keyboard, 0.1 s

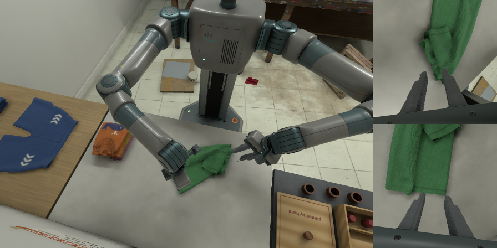R -49 782 213, 0 100 0, 47 0 -89, 41. L 208 773 322, -37 91 21, -69 -41 59, 33. Base. Camera 875, -2 85 52, 100 2 0

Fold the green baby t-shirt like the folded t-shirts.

R> f6 s1 L> a1 f5 i2 q2 j1
